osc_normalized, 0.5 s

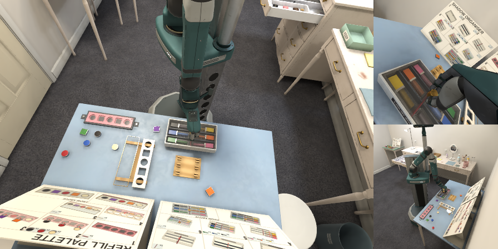R 182 407 857, -3 -1 -100, 35 94 -1, 15, tips 15 28 125, 21 58 125, 4 59 125. Base. Camera 425 687 1599, -28 -39 -88, -89 45 9

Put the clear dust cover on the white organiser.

[-0.010, -0.006, -0.006, 0.000, 0.000, 0.000, 0.51, -0.010, -0.096, 0.018, 0.002, 0.064, 0.013, -0.002, 0.042, 0.006, 0.000, 0.000, 0.000]
